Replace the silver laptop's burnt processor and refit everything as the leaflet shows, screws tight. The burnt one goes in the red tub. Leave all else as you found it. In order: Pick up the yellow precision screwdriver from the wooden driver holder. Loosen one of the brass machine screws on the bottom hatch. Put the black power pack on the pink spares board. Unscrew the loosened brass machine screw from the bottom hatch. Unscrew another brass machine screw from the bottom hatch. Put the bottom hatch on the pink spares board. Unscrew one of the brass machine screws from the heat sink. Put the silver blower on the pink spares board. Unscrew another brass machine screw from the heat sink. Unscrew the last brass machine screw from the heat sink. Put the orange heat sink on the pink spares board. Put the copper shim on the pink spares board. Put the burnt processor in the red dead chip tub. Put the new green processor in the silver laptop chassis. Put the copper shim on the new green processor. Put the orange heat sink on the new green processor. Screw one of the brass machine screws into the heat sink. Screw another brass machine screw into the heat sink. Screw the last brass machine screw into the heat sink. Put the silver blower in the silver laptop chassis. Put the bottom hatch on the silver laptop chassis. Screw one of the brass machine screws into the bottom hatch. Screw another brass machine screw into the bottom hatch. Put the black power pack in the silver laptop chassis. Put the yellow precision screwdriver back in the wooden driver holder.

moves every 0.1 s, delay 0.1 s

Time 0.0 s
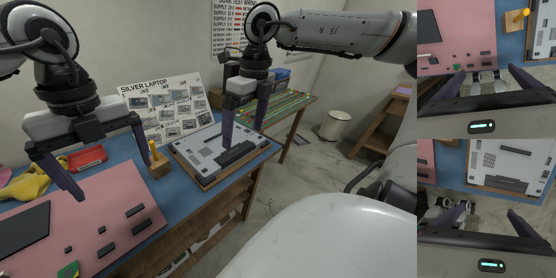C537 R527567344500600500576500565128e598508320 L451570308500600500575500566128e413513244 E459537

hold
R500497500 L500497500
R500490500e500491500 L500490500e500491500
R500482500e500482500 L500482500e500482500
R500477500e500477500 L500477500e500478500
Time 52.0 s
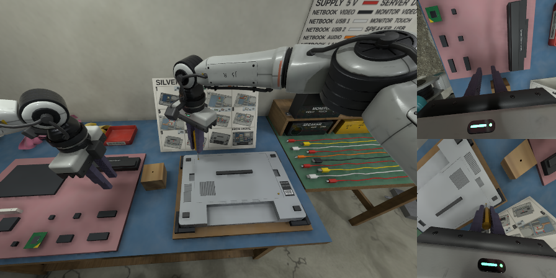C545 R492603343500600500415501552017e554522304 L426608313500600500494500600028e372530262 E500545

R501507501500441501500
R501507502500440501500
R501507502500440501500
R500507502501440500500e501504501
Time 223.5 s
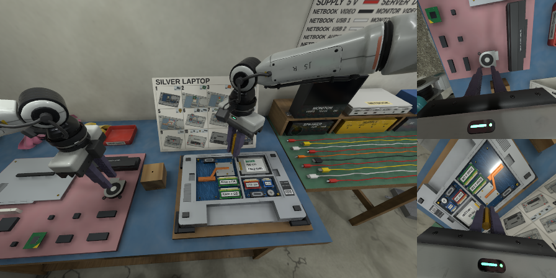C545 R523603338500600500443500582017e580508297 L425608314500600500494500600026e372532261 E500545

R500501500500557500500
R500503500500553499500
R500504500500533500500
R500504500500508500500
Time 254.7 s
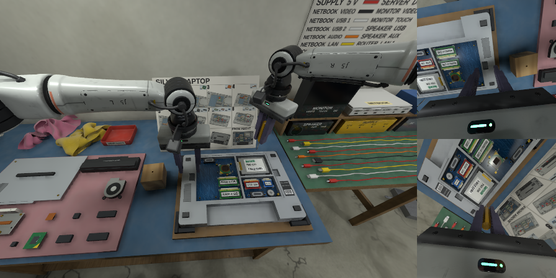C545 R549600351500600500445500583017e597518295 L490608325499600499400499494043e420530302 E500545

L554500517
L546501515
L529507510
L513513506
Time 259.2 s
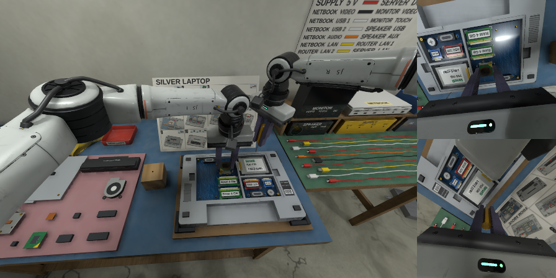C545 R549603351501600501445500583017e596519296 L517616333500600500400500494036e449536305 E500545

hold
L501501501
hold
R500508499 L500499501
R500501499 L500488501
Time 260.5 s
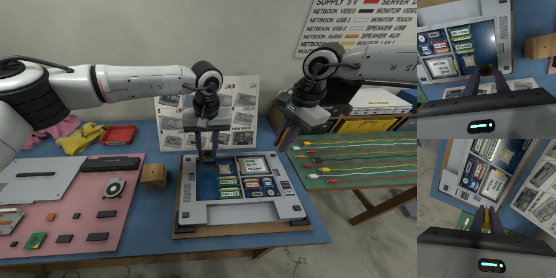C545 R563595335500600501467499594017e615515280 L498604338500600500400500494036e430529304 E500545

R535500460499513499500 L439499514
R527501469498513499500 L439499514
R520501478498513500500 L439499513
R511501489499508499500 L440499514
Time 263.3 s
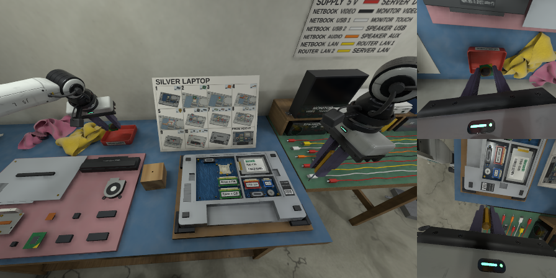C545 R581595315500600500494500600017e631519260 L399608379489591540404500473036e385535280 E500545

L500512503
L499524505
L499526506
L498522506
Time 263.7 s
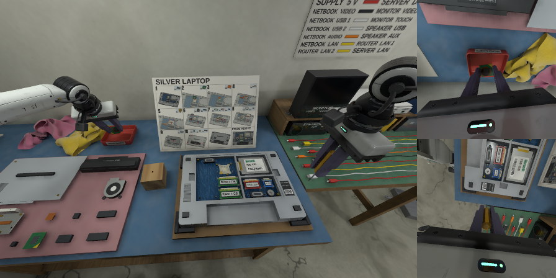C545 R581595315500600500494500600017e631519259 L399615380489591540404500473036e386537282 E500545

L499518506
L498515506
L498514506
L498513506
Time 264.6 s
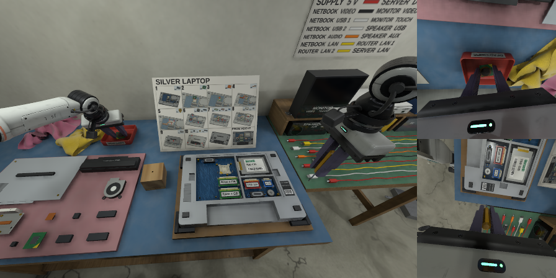C545 R581595315500600500494500600017e631519259 L398625384489591540404500473036e391543286 E500545

hold
hold
hold
hold
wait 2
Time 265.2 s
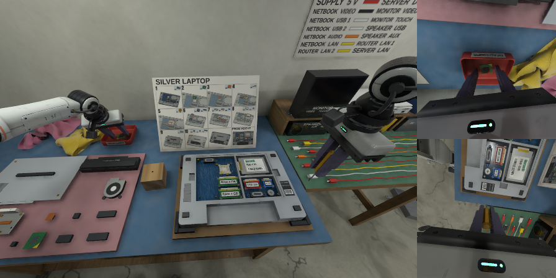C545 R581595315500600500494500600017e631519260 L398625384489591540404500473050e391543286 E500545

hold
L500498499
L502485493
L504471487
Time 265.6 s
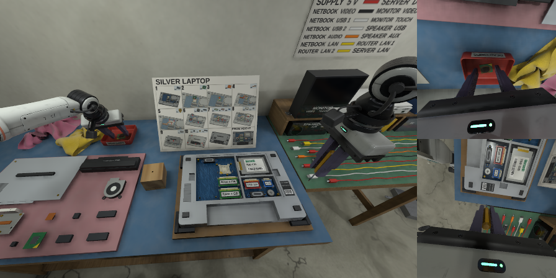C545 R581595315500600500494500600017e631519259 L398624383489591540404500473050e391543285 E500545

L506463482
L508463478498500500500
L515472470494500498500
L523482461489500497500e493486491
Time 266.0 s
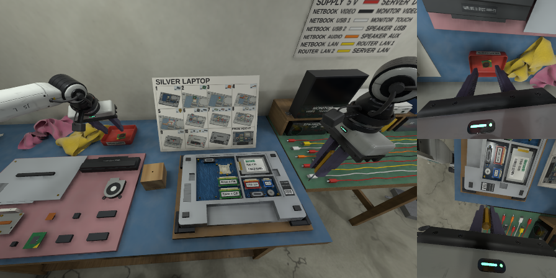C545 R581595315500600500494500600017e631519260 L401609375489591539404500473050e384536279 E500545

L531490451484500496500e497486495
L536495444482500495500
L536498445482500495500
L532498452483500495500
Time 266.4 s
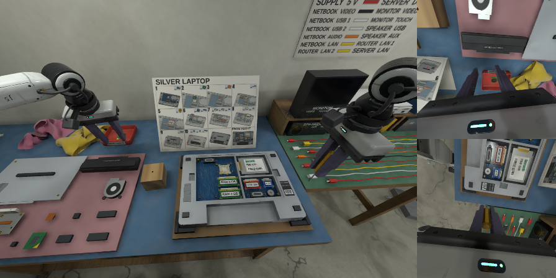C545 R581595315500600500494500600017e631519260 L414605353495598519404500473050e381531276 E500545

L525499462486500496500
L517499470490498497500
L501500470494491498500
L484501467497482499500
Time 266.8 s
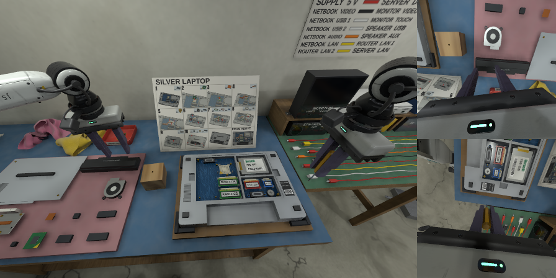C545 R581595315500600500494500600017e631519259 L423604337499600502405500470050e381531275 E500545

L472503458499474499500
L466504451500469499500
L464504447499467499500
L464503446499467500500
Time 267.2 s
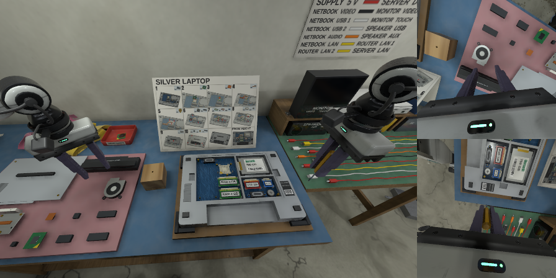C545 R581595315500600500494500600017e631519259 L411606318500600501424501435050e371533258 E500545

L464503447499466500500
L464503447499466500500
L463504447499467500500
L465504449499468500500e506514435
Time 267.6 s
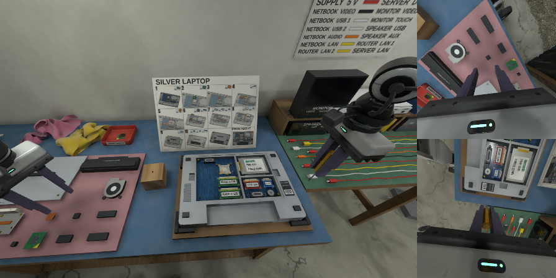C545 R581595315500600500494500600017e631519259 L395607295500600501466501406050e364538229 E500545

L471506457499473500500e509513446
L478509467499480500500e510509461
L487515481498489500500e506505480
L495519493499496500500
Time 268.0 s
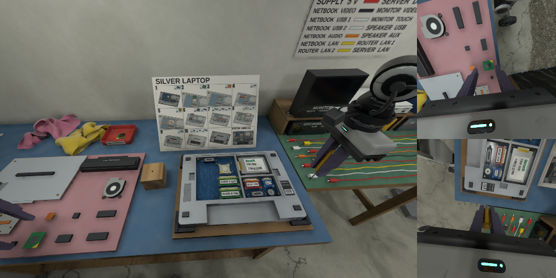C545 R581595315500600500494500600017e631519259 L384609279500600501500501400050e368542205 E500545

L498514499499499501500
hold
hold
L500500500
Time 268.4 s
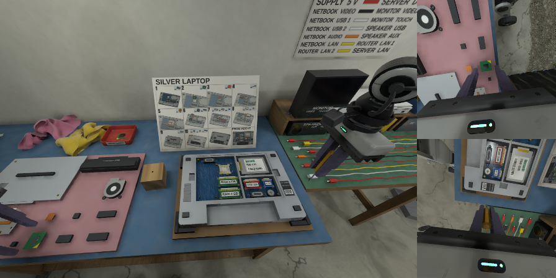C545 R581595315500600500494500600017e631519260 L383615277500600500504500400050e368543204 E500545

hold
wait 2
L501508501500499500496
L502516502
L501517501500499500500
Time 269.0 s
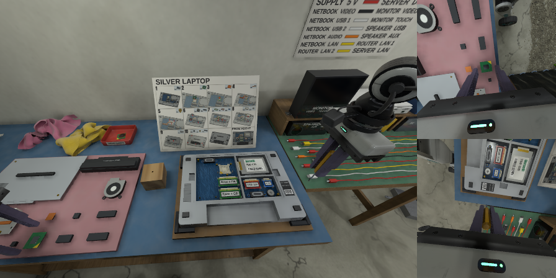C545 R581595315500600500494500600017e631519260 L383617277500600500505500400050e368543204 E500545

L500514500
L500511500
L500508500
hold
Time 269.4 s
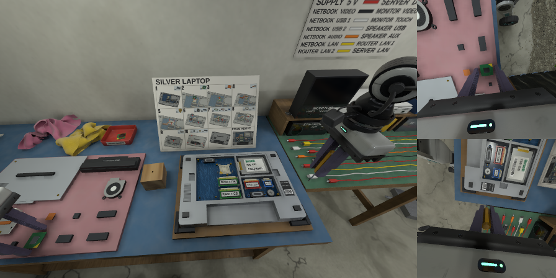C545 R581595315500600500494500600017e631519260 L384623277500600500506500400046e368542205 E500545

hold
hold
L500500500500500500486
hold
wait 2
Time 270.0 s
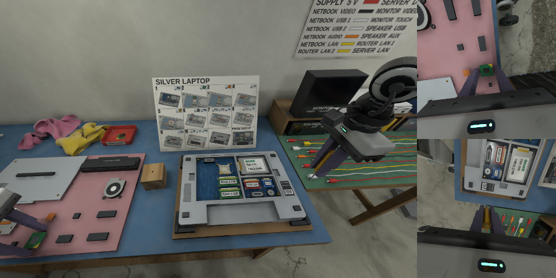C545 R581595315500600500494500600017e631519259 L383623277500600500506500400046e368542205 E500545

hold
hold
L500499500500500500493
L500496500500500500504
L500494500
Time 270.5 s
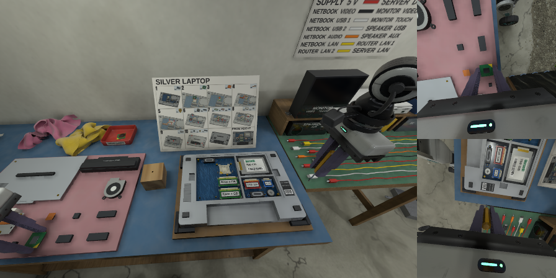C545 R581595315500600500494500600017e631519259 L383623277500600500506500400037e368542205 E500545

L500494500
L500494500
L500494500
L500495500
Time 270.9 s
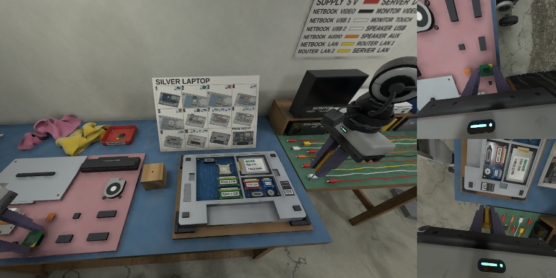C545 R581595315500600500494500600017e631519260 L384620278500600500506500400037e368542205 E500545

hold
hold
hold
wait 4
L500491500
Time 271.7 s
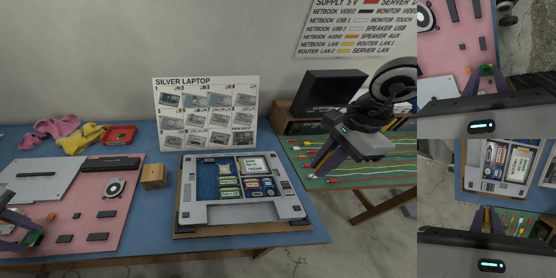C545 R581595315500600500494500600017e631519260 L384619277500600500506500400037e368542205 E500545

L500482500e501504496
L501479500e501505498
L503481501500501500500
L508485504500503500500
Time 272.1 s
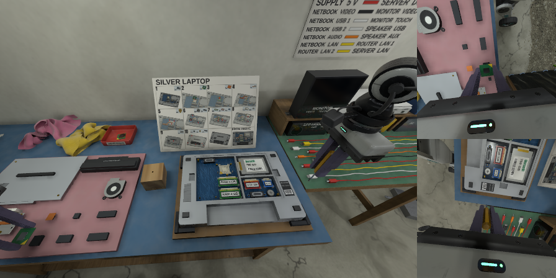C545 R581595315500600500494500600017e631519260 L384612277500600500505500400037e368543204 E500545

L516488507500506500500
L532493513500511500500
L545498519500515500500
L553501523500518499500
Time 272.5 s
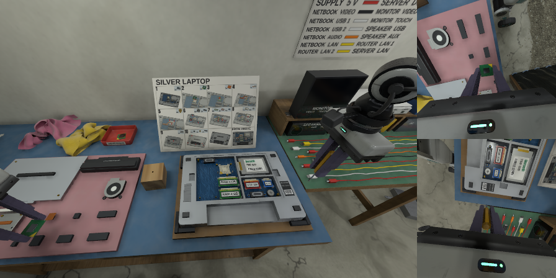C545 R581595315500600500494500600017e631519260 L394608282499600500493500400037e366542210 E500545

L556501523500519499500
L557500523500519499500
L557499524500519499500
L557500524500519499500e516487569
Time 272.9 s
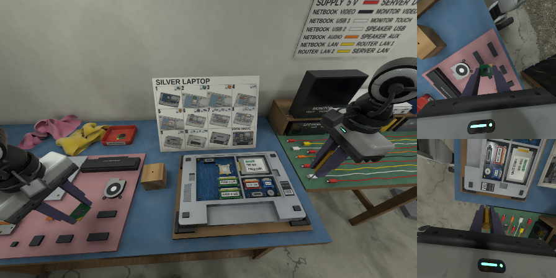C545 R581595315501600500494500600017e631519260 L418608292499600500465500406037e365537236 E500545

L557500524500519499500e524485568
L556499524501519499500
R500500500500500501500 L556499524501519499500
L557500524501519499500
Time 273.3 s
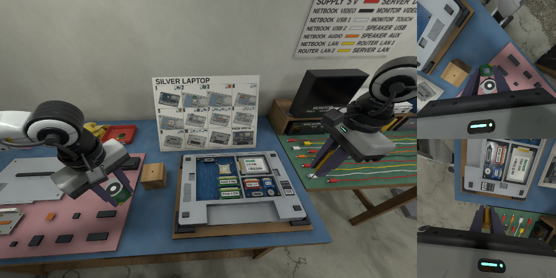C545 R581595315500600500494500600017e631519259 L443608302499600500439499421037e375531266 E500545

L556500524500519499500
L556499524500519499500
L556500524501519499500e551498538
L556500525501519499500e551498532
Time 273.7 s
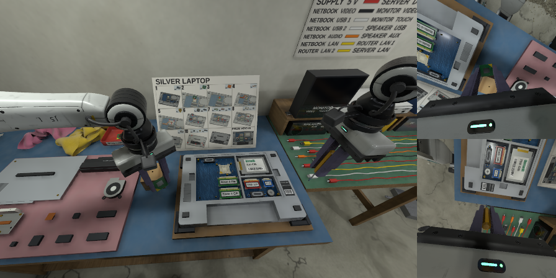C545 R581595315500600500494500600017e631519259 L468608312499600499419499441037e395530289 E500545

L556500525501519499500e553501527
L556500525501519499500e555501522
L556499525501518499500e555503517
L554499525501518499500
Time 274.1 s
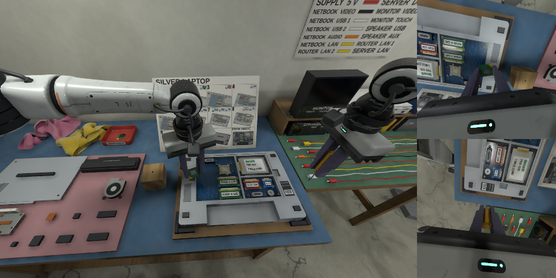C545 R581595315500600500494500600017e631519259 L493608323499600499406499467037e419530301 E500545

L551500523502517499500
L541501520502514499500
L531503516501511499500
L518509511501507499500
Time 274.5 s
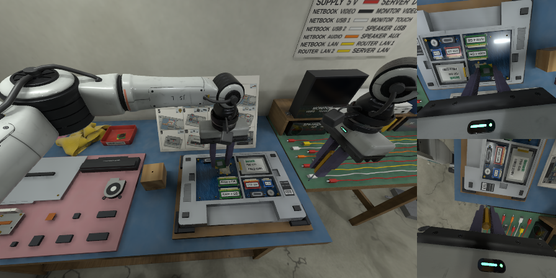C545 R581595315500600500494500600017e631519259 L513608331500600499401499490037e442532305 E500545

L508514507501503499500
L502517504501501499500
L500518502
L499512501
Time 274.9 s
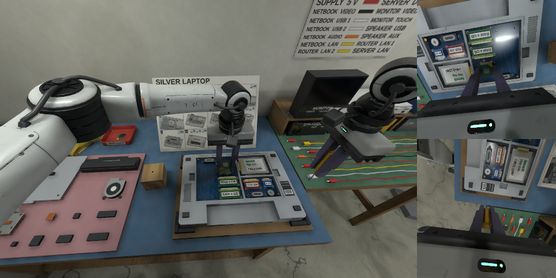C545 R581595315500600500494500600017e631519259 L517614333500600500400500495037e448536305 E500545

hold
hold
hold
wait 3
L500502500500500501500
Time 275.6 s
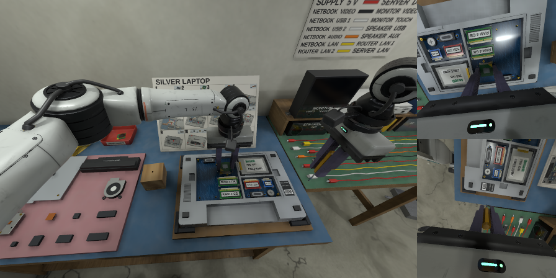C545 R581595315500600500494500600017e631519259 L517617333501600500400501495037e448538305 E500545

L500504500500501501500
L500505500
L500505500
L500505500
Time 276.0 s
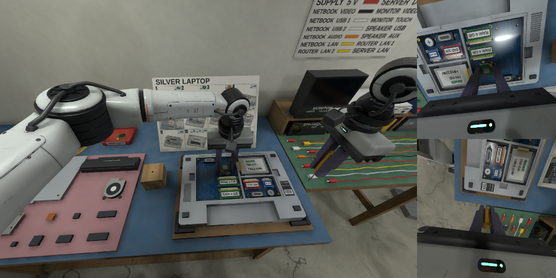C545 R581595315500600500494500600017e631519259 L517618333500600500400500496037e449538305 E500545

L500505500
L500504501
L500503501
L500502500
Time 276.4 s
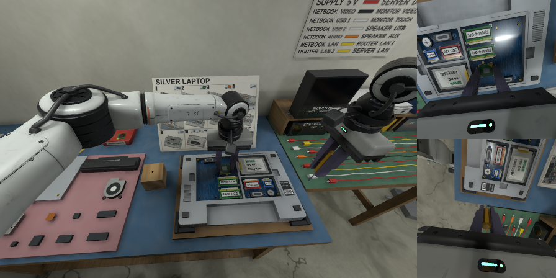C545 R581595315500600500494500600017e631519259 L517620333500600500400500496037e449539305 E500545

hold
hold
L500501500500500500510
L500501500500500500506
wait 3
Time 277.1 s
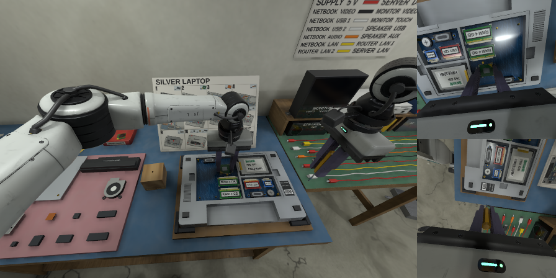C545 R581595315500600500494500600017e631519259 L517620333500600500400500496037e449539305 E500545

hold
L500498500
L500496500
L500494500
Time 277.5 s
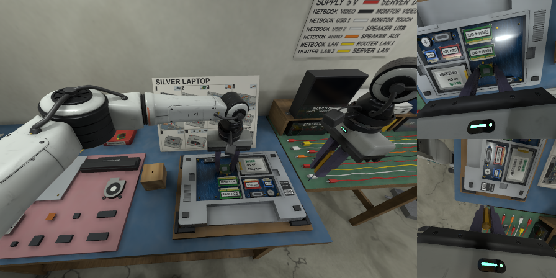C545 R581595315500600500494500600017e631519259 L517621333500600500400500496043e449539305 E500545

L500493500
L500494500
hold
hold
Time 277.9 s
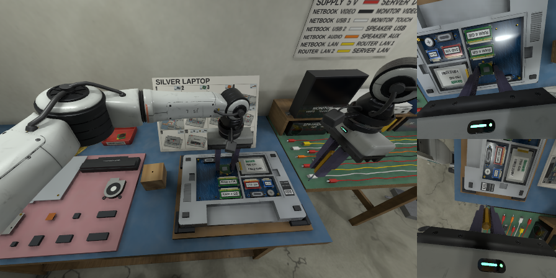C545 R581595315500600500494500600017e631519259 L517618333500600500400500496043e449538305 E500545

L500500500500500500460
L500500500500500500460
L500500500500500500460
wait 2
L500500500500500500476
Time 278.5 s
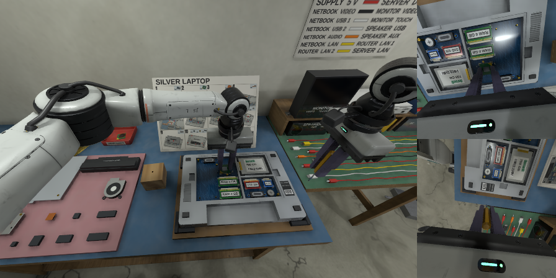C545 R581595315500600500494500600017e631519259 L517618333500600500400500495013e449538305 E500545

hold
hold
L500501500
L500503500
L500505500
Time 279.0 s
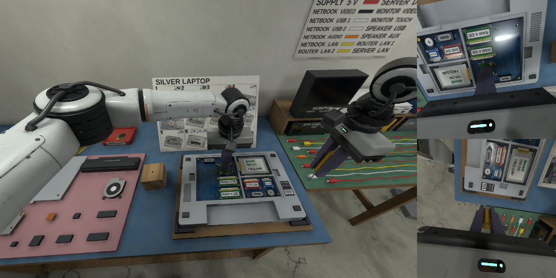C545 R581595315500600500494500600017e631519259 L517618333500600500400500495000e449538305 E500545

L500506500
L500505500
L500504500
L500506500
